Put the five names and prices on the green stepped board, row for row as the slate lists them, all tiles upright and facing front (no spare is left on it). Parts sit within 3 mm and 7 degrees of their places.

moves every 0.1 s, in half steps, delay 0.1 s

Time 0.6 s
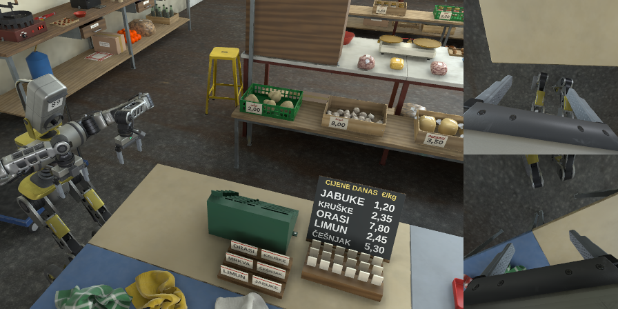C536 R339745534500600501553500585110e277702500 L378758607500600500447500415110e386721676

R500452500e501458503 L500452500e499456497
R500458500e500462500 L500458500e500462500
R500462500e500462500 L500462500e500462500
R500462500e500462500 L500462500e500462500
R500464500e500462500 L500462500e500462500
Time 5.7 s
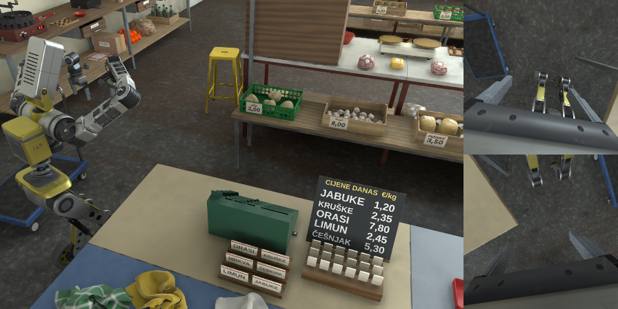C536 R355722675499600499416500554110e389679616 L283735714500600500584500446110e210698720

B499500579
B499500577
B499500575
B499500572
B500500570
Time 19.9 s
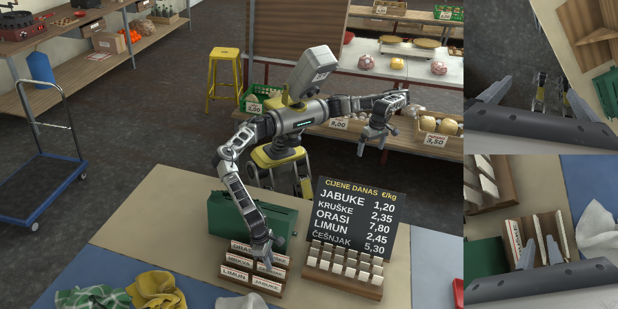C536 R537784468532594488464500407024e493712539 L653735581500600500410500456110e696698636

R512502504
R510516503
R504530500
R500534500
R500530500501500498500
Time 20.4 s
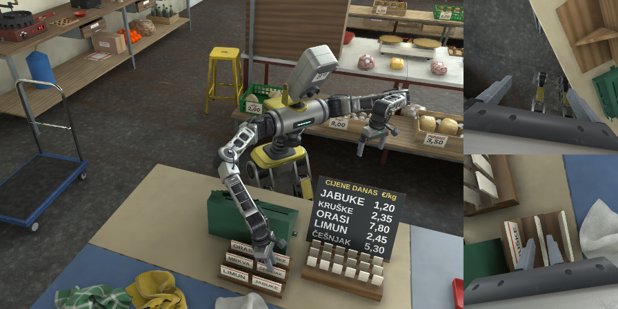C536 R539788469532594488464500407024e494714538 L653735581500600500410500456110e696698636

R500520500
R500510500500500500476
R500504500
hold
hold
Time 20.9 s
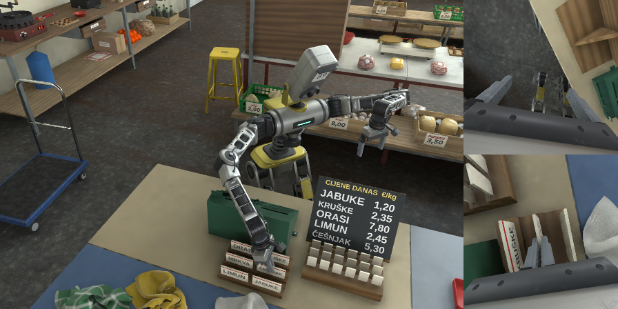C536 R539792469532594488464500407005e495716538 L653735581500600500410500456110e696698636

hold
R500500500
R500496500
R500488500
R500474500
R500444500e494466506
R500412500e491456509
R502388508500492500500
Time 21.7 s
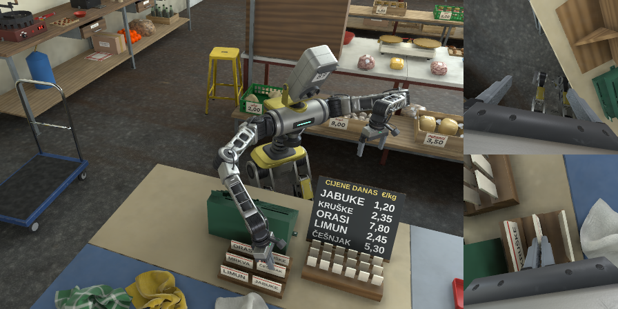C536 R539783469532594488464500407005e493710539 L653735581500600500410500456110e696698636

R505380521500482500500
R512378545502456501500
R520380572502430501500
R523396592502414501500
R524418604502406501500e492472514
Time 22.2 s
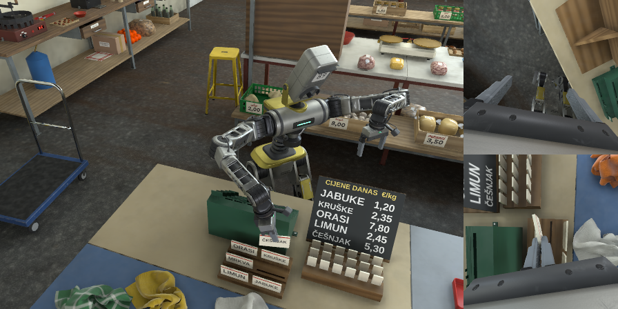C536 R542750481534594501503500400005e488700544 L653735581500600500410500456110e696698636

R523452605502402501500e495480509
R524480604502400501500e498492504
R522496603503400499500e503496499
R520502602503400499500
R520502602502400501500
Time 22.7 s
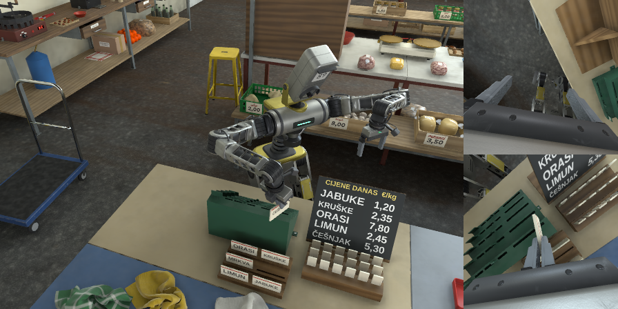C536 R548741509520594527581500442005e488697545 L653735581500600500410500456110e696698636

R519506599502400501500
R519520596502400501500e515496492
R519542596503400499500e520500488
R519576595502400501500e526508482
R519604592502402501500e537518474
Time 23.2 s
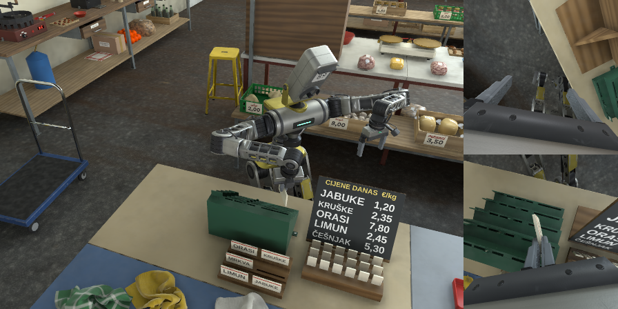C536 R553747535489594532595501531005e493697542 L653735581500600500410500456110e696698636

R520618590502404501500e549526468
R520620586503408499500e565530464
R518612569501424498500e570534467
R512598550501446498500e563536475
R506566526501472498500
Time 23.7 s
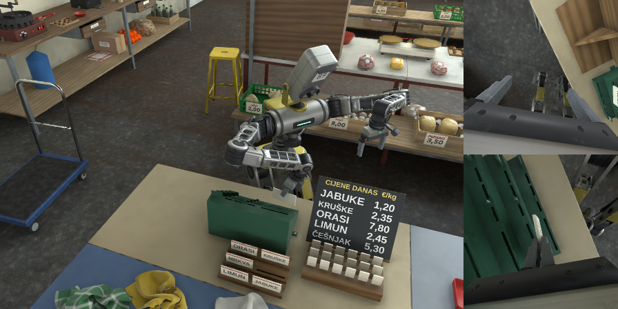C536 R558779557468594514542501591005e510706534 L653735581500600500410500456110e696698636

R504534509501490498500
R502514501
hold
hold
hold
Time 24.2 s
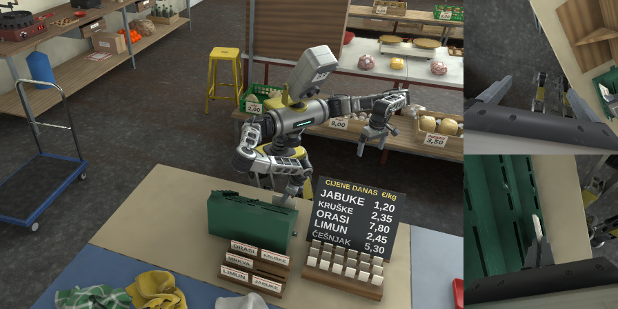C536 R558786559468594512534500594005e511708533 L653735581500600500410500456110e696698636

R501506503
R503516504500502500500
R504520502
R502518501
R500518500
R500518500
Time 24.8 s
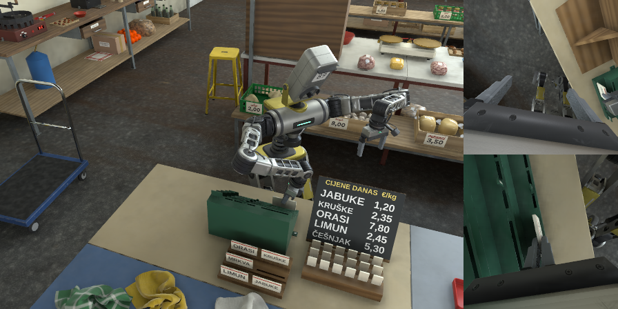C536 R559790559468594512535500594005e513711532 L653735581500600500410500456110e696698636

R500514500
R500510500
hold
hold
R500504500500500500527
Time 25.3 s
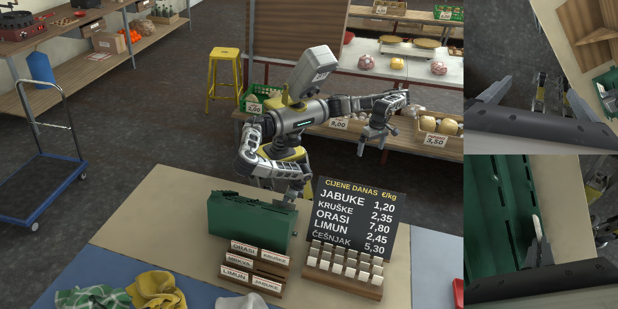C536 R559793559468594512535500594005e514712532 L653735581500600500410500456110e696698636

hold
hold
hold
R500496500
R500490500
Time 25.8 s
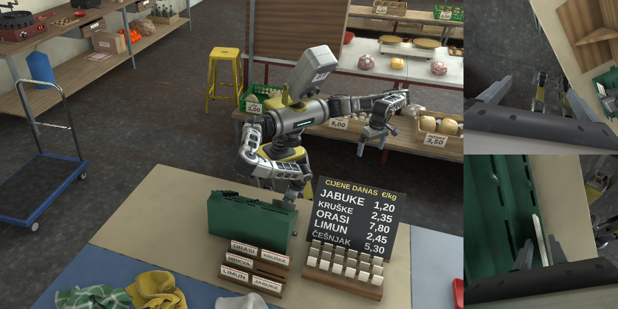C536 R559793559468594512535500594032e514712532 L653735581500600500410500456110e696698636

R500476500
R498444499498502499500
R497412496498506499500
R494392490500524500500e457444520
R487384482500544500500e444446529
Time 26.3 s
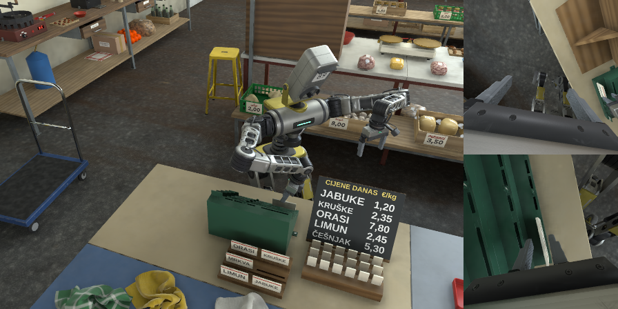C536 R558778559469594512539501592032e507703535 L653735581500600500410500456110e696698636

R480384469496568498500e425460537
R476396460496588498500e416476541
R476428455496600498500e425496539
R475460453496602498500e430510537
R474484452496602500500e437516537
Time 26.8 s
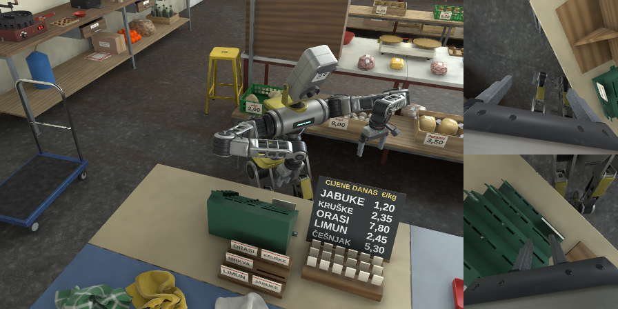C536 R554754550484595526587501550032e491698543 L653735581500600500410500456110e696698636

R475496450493602501500e443522535
R476500448495600502500e451522532
R474500447495600502500
R472500446495600504500
R473500445495600504500
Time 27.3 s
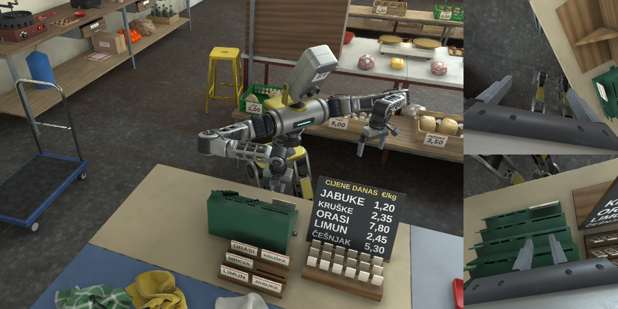C536 R546752535511597523586502449032e474705554 L653735581500600500410500456110e696698636

R473500445497600505500
R470500445497600505500
R470500445499600506500
R470500445499600506500e488502514
R468502446502602505500
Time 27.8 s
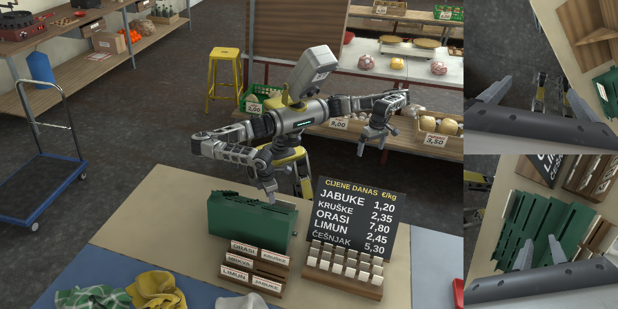C536 R539752522520598507519504402032e469709558 L653735581500600500410500456110e696698636

R468500451502594505500
R480500469501558503500
hold
R500500500500504500500
hold
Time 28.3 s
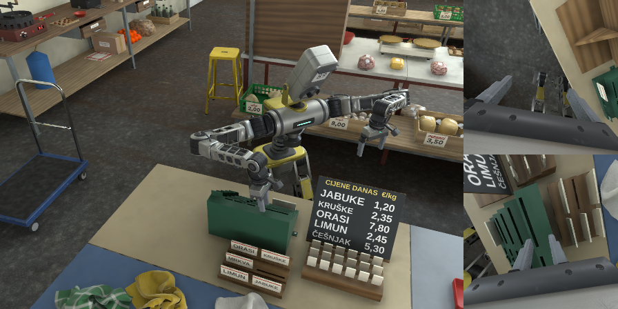C536 R533752512517598496456505410032e468709560 L653735581500600500410500456110e696698636

hold
R487500477501540503500
R472500455503582504500
R465500447505600503500
R464500449506602501500e513484489
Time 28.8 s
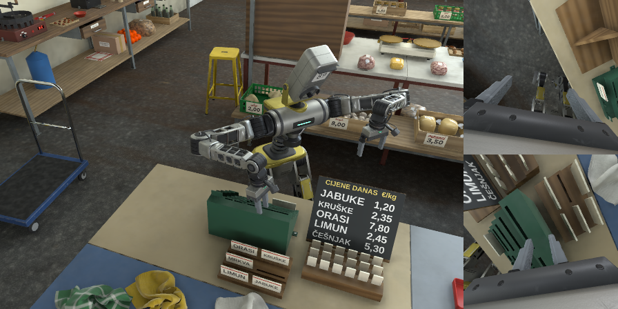C536 R529752506513599492424505435032e470708558 L653735581500600500410500456110e696698636

R466500450504600500500e512482491
R466498450504600500500e517482484
R466500450505600498500e517486484
R466502450504600497500e521484482
R468502451504602497500
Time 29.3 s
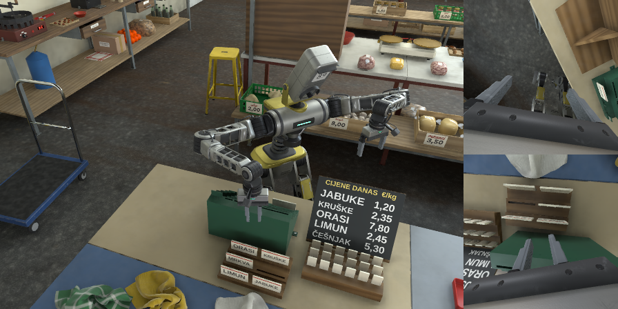C536 R519752492504599490403506524032e474704554 L653735581500600500410500456110e696698636

R468504451502602496500
R467528452503600495500
R468554451501600494500
R468586451501600494500
R469608452500598496500
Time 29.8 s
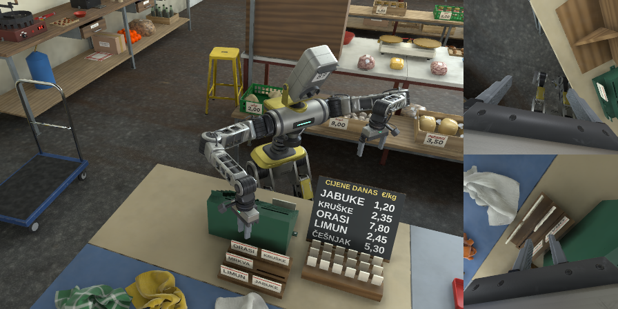C536 R510760478499600492464507593032e481705548 L653735581500600500410500456110e696698636

R470612454498592495500
R474600459496582495500e531548471
R483568473497556496500
R491536486498530499500
R498512495
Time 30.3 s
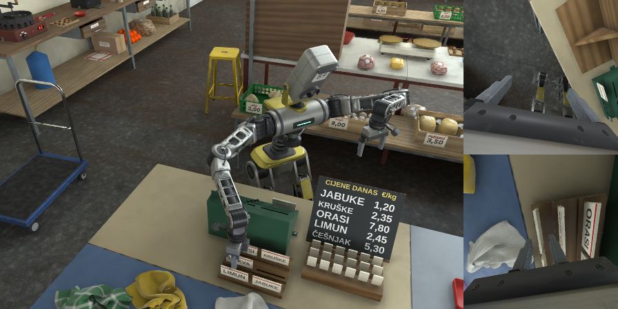C536 R503785469497600493533508594032e489714541 L653735581500600500410500456110e696698636

hold
R500500500500500500500
hold
R500502500
R500518500
R500536500
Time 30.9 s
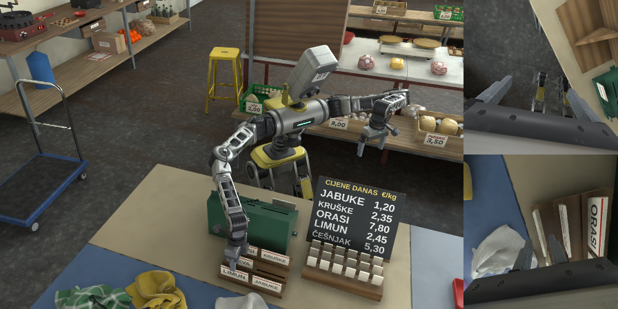C536 R503786468497600492536508593032e489714541 L653735581500600500410500456110e696698636

R498542499
R498536499
R500524500
R500512500500500500468
hold
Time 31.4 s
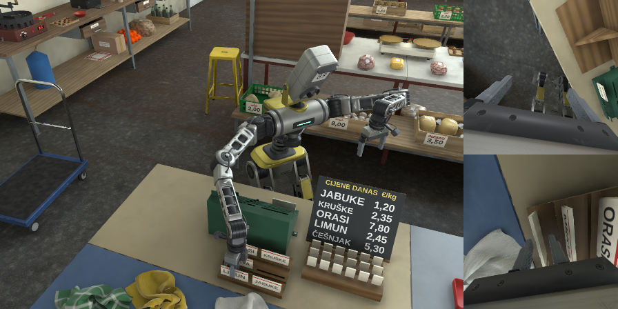C536 R503795468497600493536508593012e491718540 L653735581500600500410500456110e696698636

hold
hold
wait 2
R500496500
R500488500
R500474500
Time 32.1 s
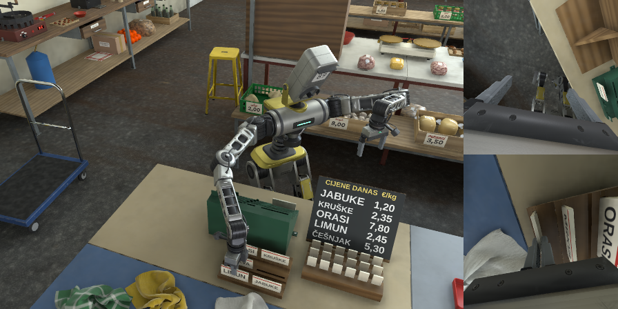C536 R503794468497600493536508593005e491718540 L653735581500600500410500456110e696698636

R500442500
R500412500500498500500
R505390507500492500500
R511380517500482500500
R525376538503458499500
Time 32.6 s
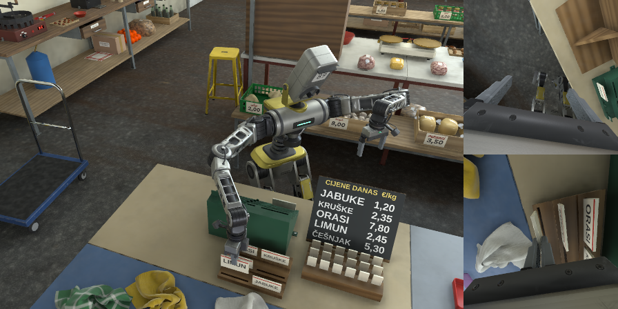C536 R504773469497600492532508594005e486709543 L653735581500600500410500456110e696698636

R540378560503432499500
R552382576502414501500e466466534
R557388583504406502500
R558414586505402503500
R557446588505400503500
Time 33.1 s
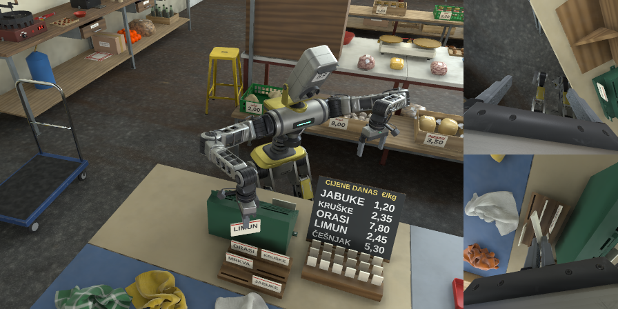C536 R515744485502600493471507595005e479702551 L653735581500600500410500456110e696698636

R557476588504400502500
R557494588504402502500
R558502586505402503500e494498506
R560504587505400503500e498494504
R560508587504400502500e504496497
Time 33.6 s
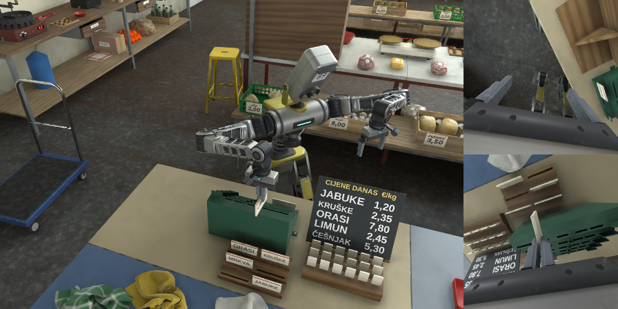C536 R530736508503600498406504534005e475702554 L653735581500600500410500456110e696698636

R557518588502402501500e505498496
R557546588502402501500e507504492
R556578585501402503500e509512487
R556606585501402503500e518512480
R556618582502406501500
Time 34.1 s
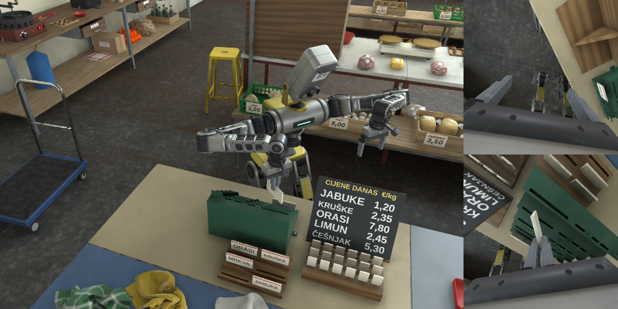C536 R545746531501600500416501445005e477702552 L653735581500600500410500456110e696698636

R545616568500422500500
R533604552501444498500
R520570531501470498500
R508538511501488498500
R501516503
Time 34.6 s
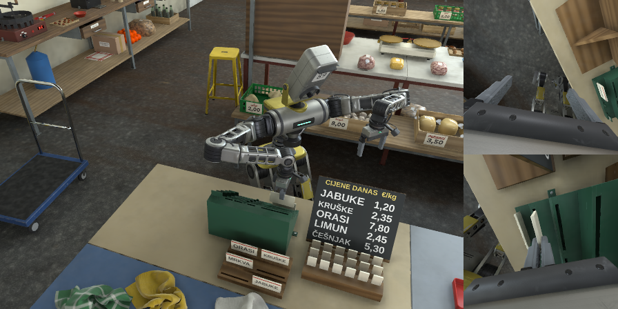C536 R555773547500600500464500407005e484707545 L653735581500600500410500456110e696698636

hold
R500500500
hold
R501502498
R503512499
R502522501
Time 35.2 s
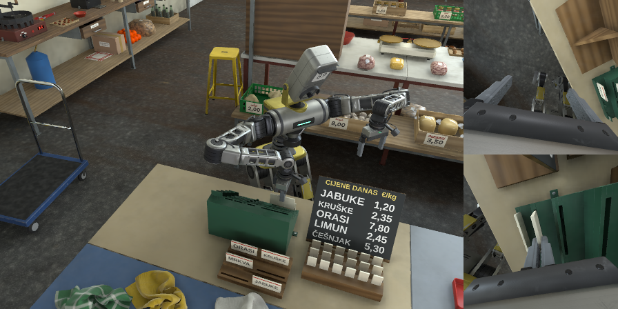C536 R555775547500600500465500407005e484708545 L653735581500600500410500456110e696698636

R502524501
R500520500e506502497
R500518500e508498498
R500518500
R500514500
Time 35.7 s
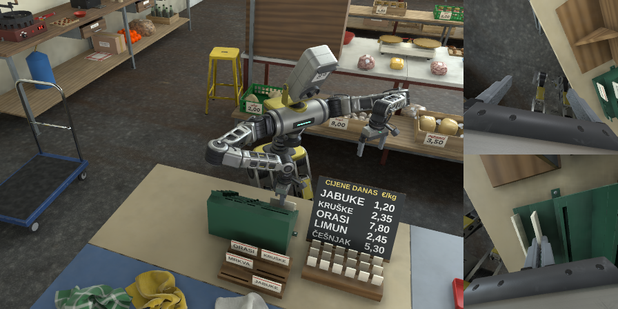C536 R556781547500600500464500407005e486709544 L653735581500600500410500456110e696698636

R500510500
hold
hold
R500502500502500501519
hold
hold
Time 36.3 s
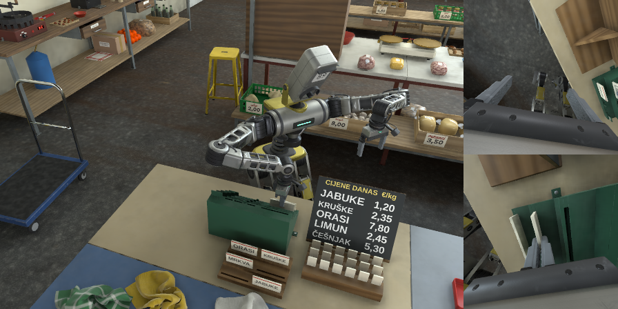C536 R556783547500600501464500407023e486709543 L653735581500600500410500456110e696698636

hold
R500498500
R500490500
R500476500
R500446500
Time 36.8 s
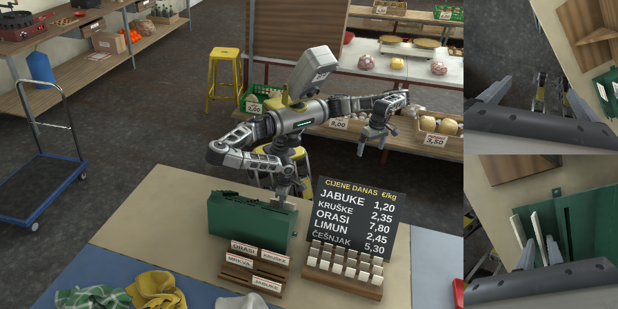C536 R556781547500600501464501407024e486709544 L653735581500600500410500456110e696698636

R497414496500506500500
R489396487500522500500
R479396475500542500500
R467420460500568500500e474482527
R460448447500588500500
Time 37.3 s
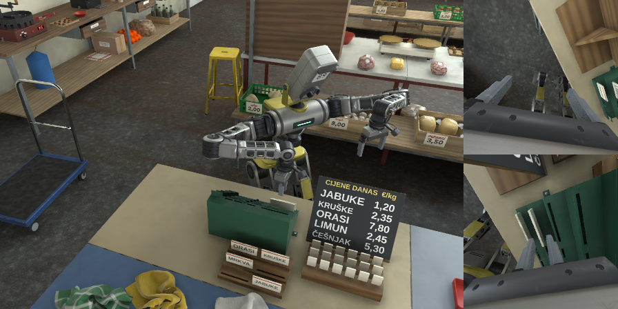C536 R553757543501600500444500417024e480703550 L653735581500600500410500456110e696698636

R454476441500596500500
R453494440502598501500
R453500440502598501500
R454502441499598502500
R454502441499598502500e490504510
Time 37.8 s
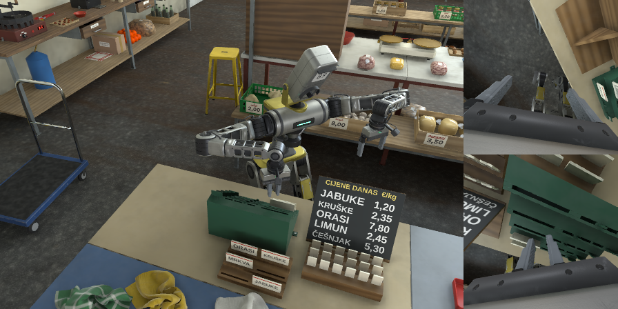C536 R541753529501600501401501484024e474706554 L653735581500600500410500456110e696698636

R454500441500598500500e490502510
R454498441498596499500e491504509
R453500443499596502500
R454500441499598502500
R454500441500598500500
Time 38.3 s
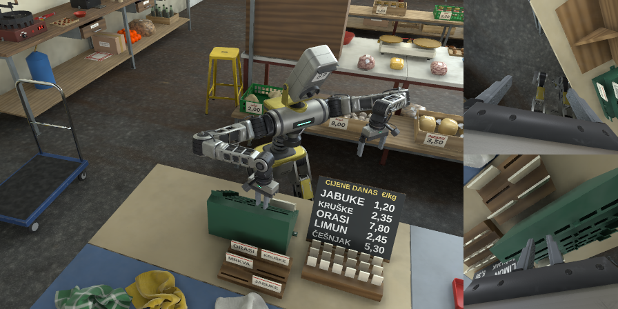C536 R529753513501600501428500569024e472707556 L653735581500600500410500456110e696698636

R454500441498598499500
R456502442497596501500
R459508446499590502500e508494493
R464522453500578500500e509494491
R476554469498554499500e502508496
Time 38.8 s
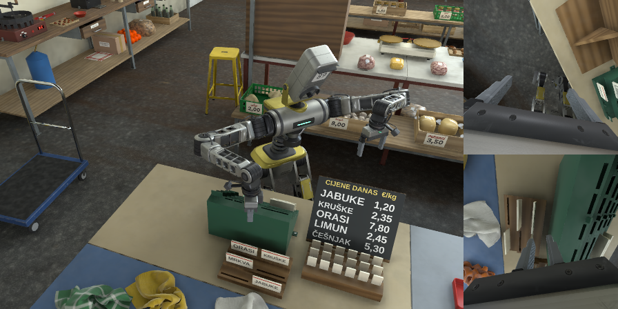C536 R516754498500600500510500600024e473707555 L653735581500600500410500456110e696698636

R486586483500528500500e498518499
R495600493500512500500e500522496
R499596497e504516493
R501568503
R501534503
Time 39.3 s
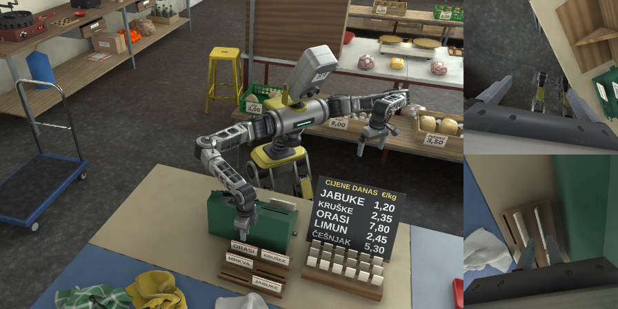C536 R513775493500600500537500593024e474711553 L653735581500600500410500456110e696698636

R500512500
hold
hold
hold
hold
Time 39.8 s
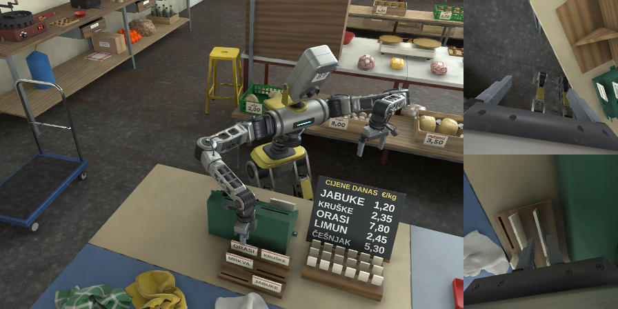C536 R513780493500600500537500593024e474712553 L653735581500600500410500456110e696698636

R500518500
R500536500
R500542500
R500536500
R499524502
